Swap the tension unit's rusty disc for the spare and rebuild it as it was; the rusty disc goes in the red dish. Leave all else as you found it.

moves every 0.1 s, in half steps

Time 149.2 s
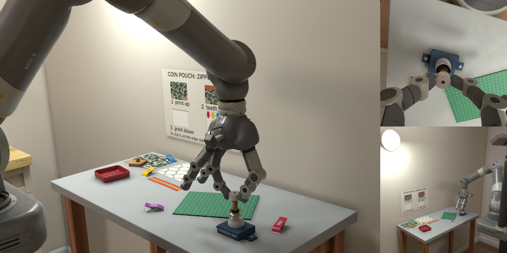C514 R518595491500600500421500562019t500477675i530612667m500519677r470610669e453477434

R500498500500602500500i500492505m500484494r500498501
R500498500500602500500i500492505r500497502
R500498500500602500500i500492505r500497502e491488523
R500498500500600500500i500494503r500496502
R500500500500600500500r500499501
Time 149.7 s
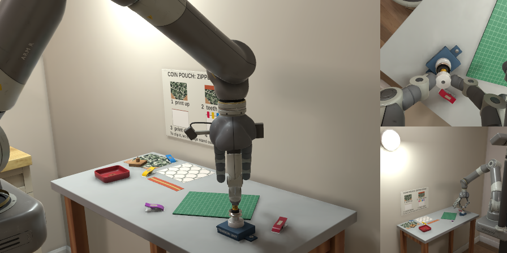C514 R518595491500600500518500598019t500477675i530599675m500519677r470605672e450474441

R500500500500602500500i500498501r500499500
R500498500500602500500i500497501r500499501
R500498500500602500500r500502499e492494521
R501500498500602500500
R501500498500602500500
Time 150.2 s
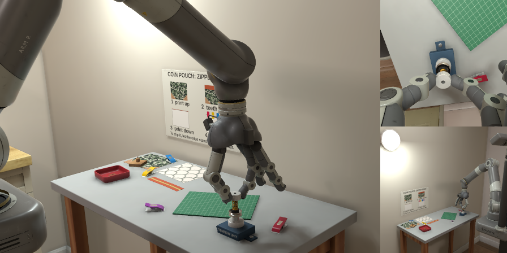C514 R518595491500600501592500538019t500477675i530595676m500519677r470605672e447471448

R500498500499602502500
R498498499499602502500
R498500499500602500500
R498500499500602500500e492496516
R498500499500602500500
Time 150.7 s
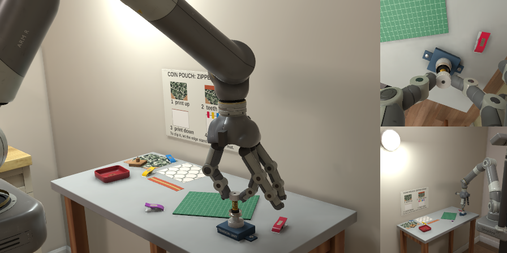C514 R518595490500600500583500444019t500477675i530595676m500519677r470606672e444470455

R498500499500602500500
R498498499500602500500
R498500499500602500500
R498500499500602500500e494498517
R498498499499602502500
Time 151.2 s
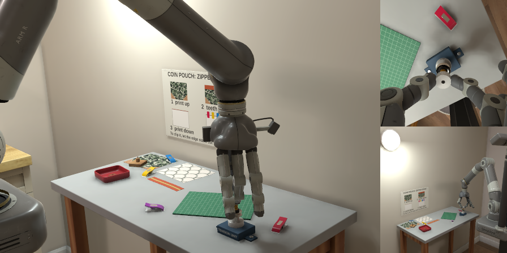C514 R518595490500600501508501400019t500477675i530595676m500519677r470606672e442469461

R498500499499602502500
R497500501500602500500
R497500501500602500500
R499500502500600500500e495500516
R499500502500594500500
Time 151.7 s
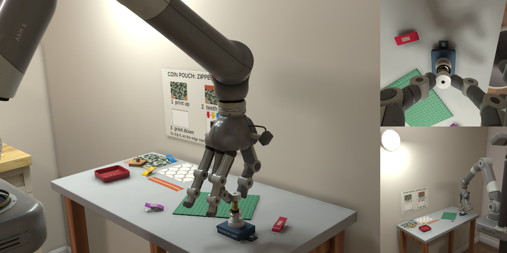C514 R518595490500600501415500447019t500477675i530595676m500519677r470606672e440469467

R499500502500558500500
hold
R500500500499502502500
hold
hold
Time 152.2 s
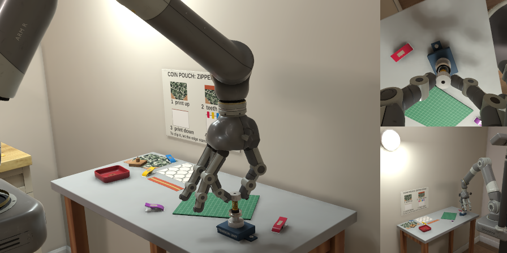C514 R518595490499600500404499471019t500477675i530595676m500519677r470606672e440469468

Rt500509497m500488496r500501499
Rt500503499m500496499r500501500
R498500499501498498500t500499500m500501500
R498500499501490498500t500498500m500502500r500501499
R500500500500454500500t500497500m500503500
R500500500500418500500t500496500m500504500r500499501
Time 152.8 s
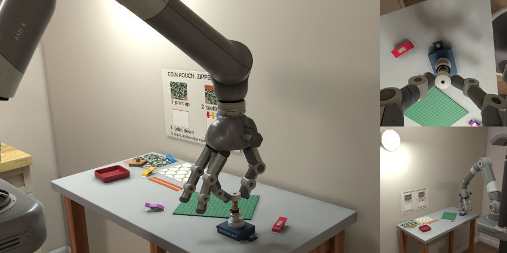C514 R518595490500600500410500456024t500475676i530595676m500522678r470606672e440469467

R500500500500402500500r500498502
R500498500500398500500r500499501e509500475
R500500500500396500500i500514492m500502500r500510493
R501500498500398500500i500517491m500502500r500514490
R500500500500398500500i500517490r500510492
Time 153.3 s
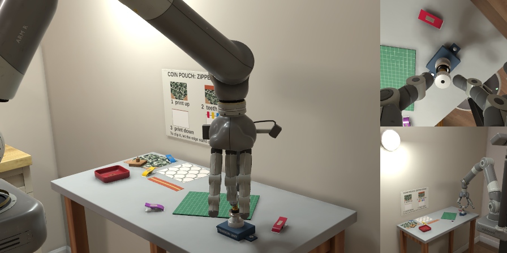C514 R518595490500600500477500403031t500471676i530601673m500525678r470610669e442469462

R502500501500398500500i500515490r500506496
R502500501500398500500i500513490r500507494
R500500500500398500500i500510492r500508493e508504472
R500498500502398501500r500507494
R501498498502398501500
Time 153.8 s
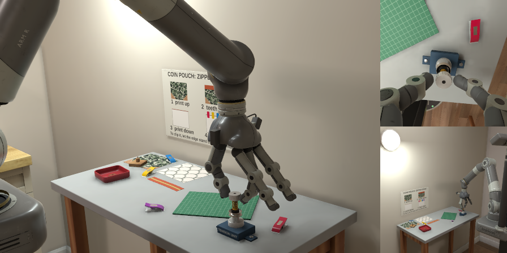C514 R518595490500600500576500435032t500471676i530623658m500526678r470623658e444470455

R500500500500400500500i500502499
R499502502500400500500
R500500500500398500500
R500500500502398501500e511506471
R499500502502398501500i500501499
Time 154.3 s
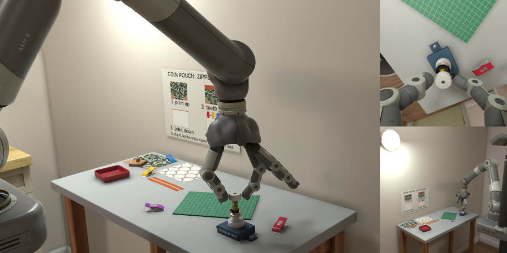C514 R518595491500600500596500528032t500471676i530623658m500526678r470625657e447471449

R500500500500398500500
R500500500500398500500
R500500500500398500500e511510471
R500500500500400500500
R498500499500400500500
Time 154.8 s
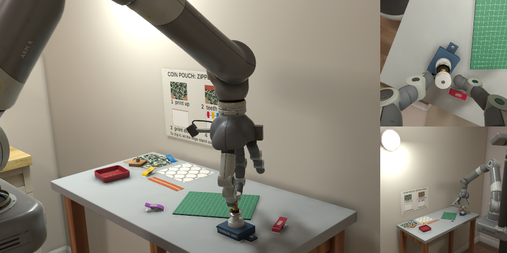C514 R518595491500600500538500592032t500471676i530623658m500526678r470625657e449474442

R497500501500398500500
R498500499500398500500e512514470
R501500498500398500500
R500500500500398500500
R499500502500398500500
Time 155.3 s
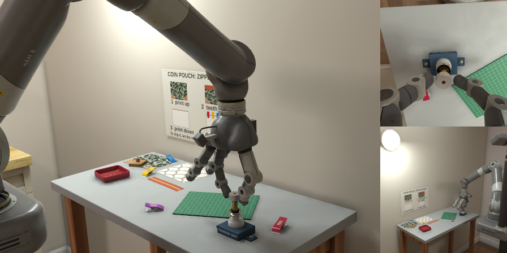C514 R518595491500600500436500576032t500471676i530623658m500526678r470625657e452477435

R500500500500398500500
R499500497500400500500e517522466
R498502499500398500500e530542441
R500502500500394500500e541568422
R503500499500424500500e533560438
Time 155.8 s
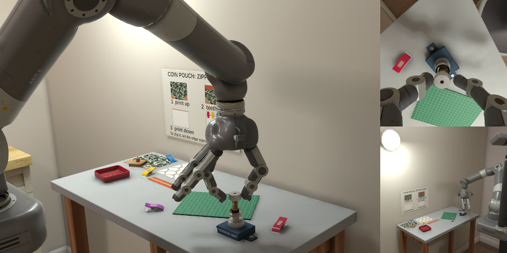C514 R517595491500600500400500496032t500471676i530623658m500526678r470625657e459487421

R503500499500468500500
R499500502
hold
Rt500501500
Rt500505500m500495500
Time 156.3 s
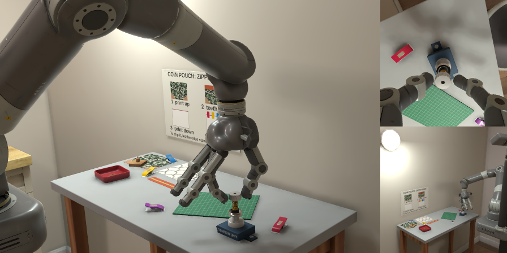C514 R518595490500600500404500472032t500471676i530623658m500526678r470625657e460490418

hold
R500498500500502500500t500505500
Rt500505500m500495500
R500500500500502500500t500502499i500501499m500497499r500499501
Rt500505498i500498501m500492497r500494505
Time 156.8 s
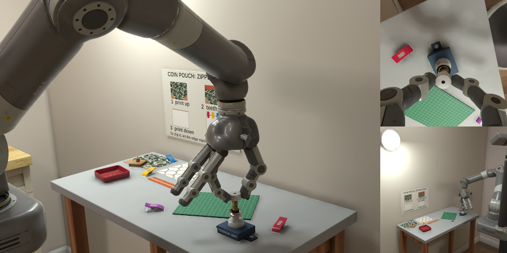C514 R518595490500600500404500473022t500476676i530623659m500521678r470625657e460490418

R497500501500530500500t500509496i500494505m500486494r500493506e489478521
R497500501500574500500t500510496i500492506m500485494r500493506e469444561
R499498502500598500500t500511496i500493505m500485494r500492506e459430585
R499496502500604500500i500495503m500485495r500492506
R500498500500604500500i500499501r500492506
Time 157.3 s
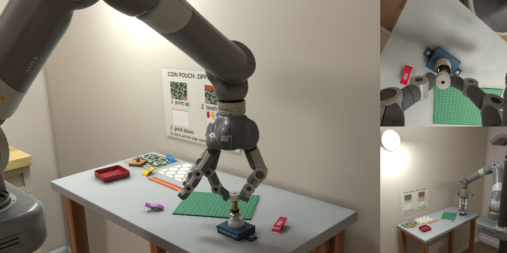C514 R518595491500600500404500529019t500477675i530609670m500519677r470615665e454479432

R500498500500604500500i500501499m500486495r500492505
R500498500500602500500r500492505
R502498501500602500500
R500498500500602500500r500493504
R500498500500602500500
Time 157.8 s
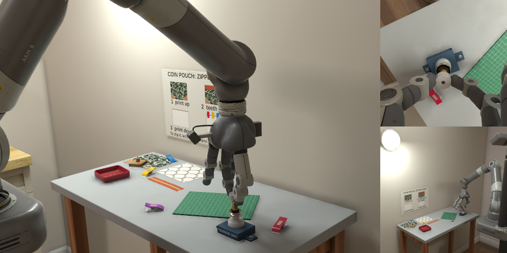C514 R518595491500600500483500599019t500477675i530603673m500520677r470604672e450474440

R500498500500602500500
R500498500500602500500
R500498500498602499500r500498501
R501498498500602500500e492494521
R501498498500600500500
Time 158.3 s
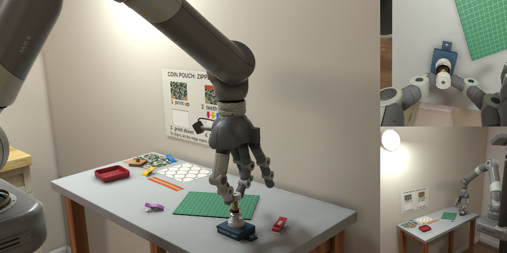C514 R518595491500600500573500568019t500477675i530603674m500520677r470599675e447472447

R501498498500600500500
R500498500500602500500
R499498497500602500500
R499498497499602502500e493496519
R498498499499602502500
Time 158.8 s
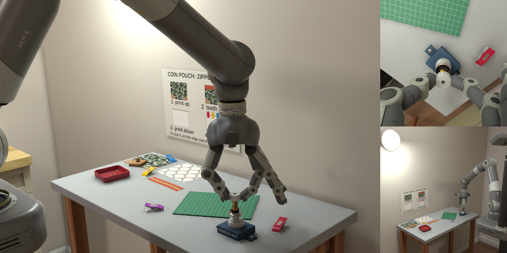C514 R518595491500600500599500486019t500477675i530603674m500520677r470599675e445470454

R498500499500602500500
R498498499500602500500
R498498499500602500500
R498500499500602500500e492498516
R498498499500602500500
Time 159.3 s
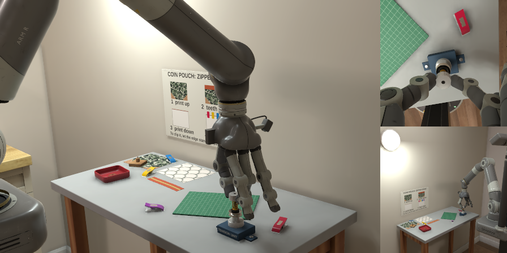C514 R518595490500600500533500406019t500477675i530603674m500520677r470599675e443469460

R498498499500602500500
R497500501499602502500
R497498501499602502500
R497498501500602500500e494498517
R497500501498602499500
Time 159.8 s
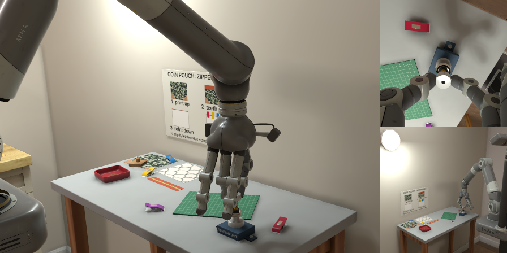C514 R518595490500600500439500421019t500477675i530603674m500519677r470599675e441469466

R497500501500602500500
R499498502500588500500
R499498502500548500500
R499500502500514500500
hold
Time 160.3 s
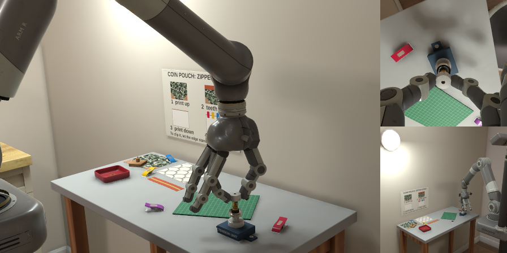C514 R518595490500600500404500471019t500477675i530602674m500519677r470599675e440469470

hold
Rt500507498i500504498m500490497r500499500
R499498502500498500500t500502499i500501499m500498499r500499500
Rt500499500i500499500m500501500r500501500
R500500500500490500500t500498500i500499501m500502500r500501500
R498500499500454500500t500497500i500496502m500503500
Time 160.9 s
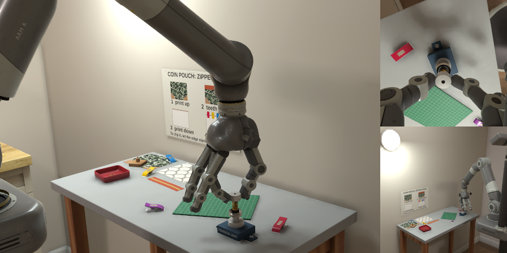C514 R518595490500600500405500469022t500476675i530602673m500521677r470599675e440469470

R498500499500416500500t500497500i500497502m500503500e506498475
R500500500500400500500t500497500i500503499m500503500r500504497
R501500498500398500500t500497500i500503498
R500500500500398500500t500499500i500509494m500502500r500509495
R500500500500398500500i500513491r500514491
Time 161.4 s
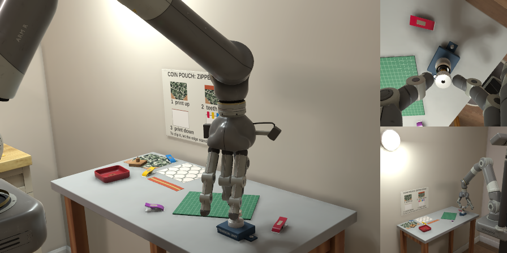C514 R518595490500600500468500405030t500471676i530602674m500525678r470603672e441469464

R501500498500398500500i500513492m500502500r500516490
R503500499502398501500i500516488r500515489e508502472
R502498501502398501500t500499500i500508494r500510492
R500498500500398500500i500509492r500506495
R499500502501398498500i500506495
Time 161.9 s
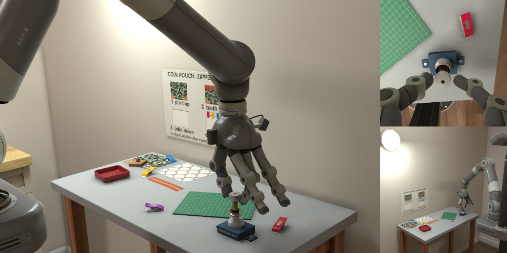C514 R518595490500600500562500421033t500471676i530620661m500527678r470623659e443470458

R500500500502398501500i500505496r500502498
R501500498500398500500e511504474
R500500500500398500500
R499500502500398500500r500503497
R500500500500398500500
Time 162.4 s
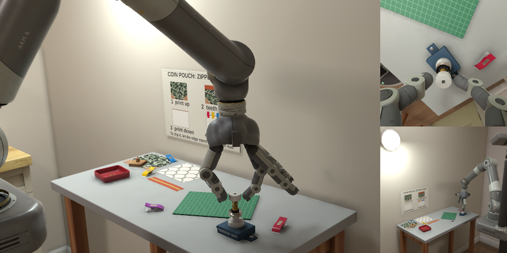C514 R518595491500600500600500499033t500471676i530624657m500527678r470621660e446470452

R500500500500400500500
R500500500500400500500e511510471
R500500500500398500500
R500500500500398500500r500504496
R499500502500398500500
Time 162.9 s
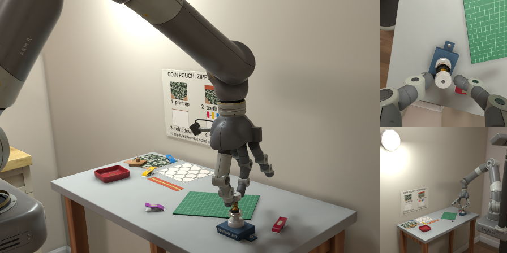C514 R518595491501600500547500588033t500471676i530625657m500527678r470622660e448472445

R498500499499398502500
R499500497499398502500r500503497e513512471
R500500500500398500500
R500500500500400500500
R500500500500400500500
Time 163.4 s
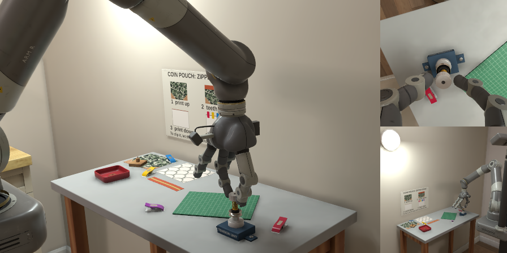C514 R518595491500600500452500588033t500471676i530625657m500527678r470621660e451475438

R500500500500398500500r500503497
R498500499500398500500e513518468
R498500499500398500500
R498502499500398500500r500503497e528538444
R500502500500394500500e542566418
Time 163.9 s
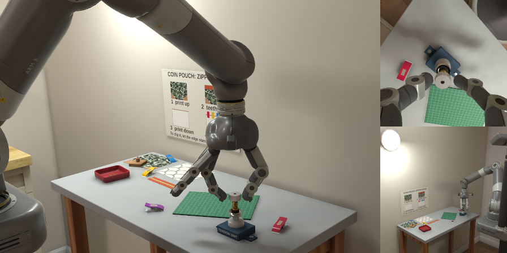C514 R517595490500600500401500517033t500471676i530625657m500527678r470620661e456482427

R504500498502422501500r500503497e534560434
R503500499500468500500r500503497
Rr500503497
Rr500507494
hold
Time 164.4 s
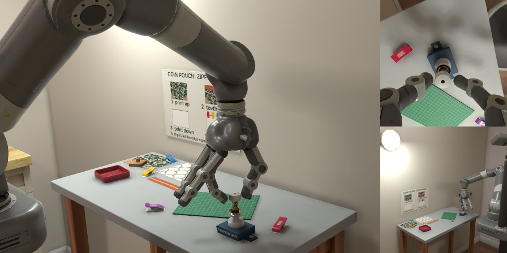C514 R518595491500600500404500472033t500471676i530625657m500527678r470617663e460489419

Rt500505500m500496500
Rr500503497
R500498500
R500498500502502501500t500505500m500496500
Rt500505500m500496500
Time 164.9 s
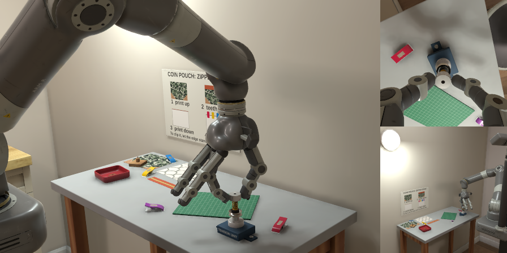C514 R518595490500600500404500473024t500475676i530625657m500523678r470624657e460489419

R498500499500502500500t500499500
R498500499500530500500t500503499i500499501m500497499r500499501e489478521
R497502501499574502500t500507497i500495504m500491496r500493506e471446562
R499500502500598500500t500512495i500493506m500485494e466442573
R500498500498604499500t500512496i500493506r500492506e467454564
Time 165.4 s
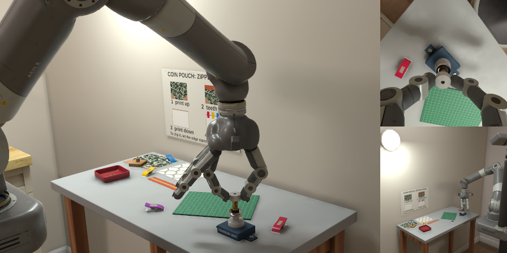C514 R518595491500600500402500520020t500476675i530621660m500519677r470620661e455480429

R500498500500604500500t500512496i500492506r500492506
R500498500500602500500i500492506r500492506
R500498500500602500500i500492506r500492505
R500498500500602500500i500492505r500492505
R500498500500602500500i500492505r500492505
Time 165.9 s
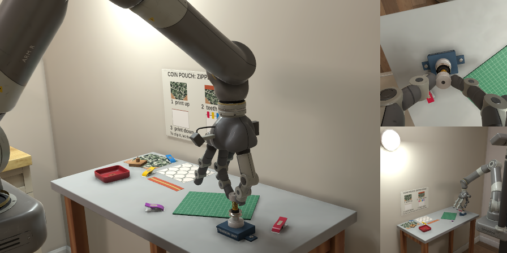C514 R518595491500600500455500589019t500477675i530611668m500520677r470609669e450475440

R500498500500602500500m500485495r500492505
R500498500500602500500i500493504r500492505
R500498500500602500500
R500498500499602502500
R501498498499602502500e495494520
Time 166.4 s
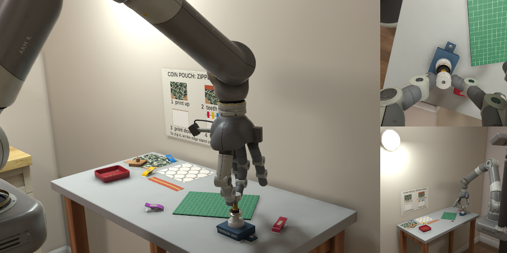C514 R518595491500600500558500581019t500477675i530600674m500520677r470598675e447472448

R501498498498602499500i500498501
R501498498498600499500
R501500498500600500500
R501498498500602500500
R499498497500604500500e491496518
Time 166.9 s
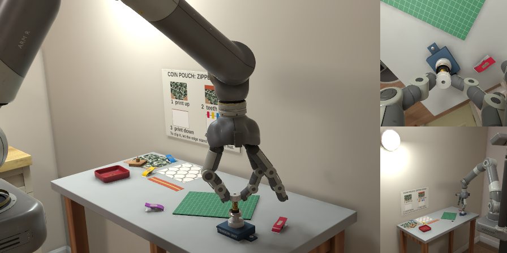C514 R518595491500600500600500506019t500477675i530599675m500520677r470598676e445470454

R499500497500602500500
R499500497500602500500
R498498499500602500500
R498498499500602500500
R498500499499602502500
